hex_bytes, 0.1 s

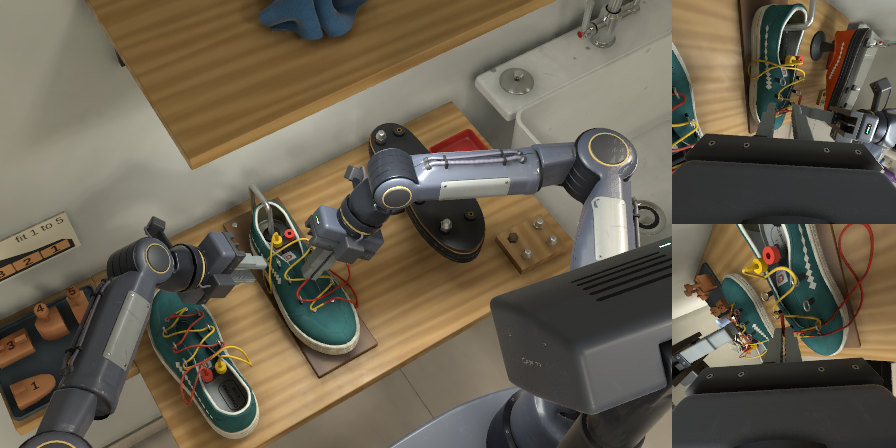R -31 1200 658, -53 82 -23, 83 56 8, 4. L -124 1172 644, 61 70 37, 60 -71 37, 22. Base. Camera 2135, 0 85 53, 100 -1 0

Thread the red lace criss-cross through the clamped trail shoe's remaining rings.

8197DF80C76D87B9A5FFB7FC7F47F6800800800CC8800800800
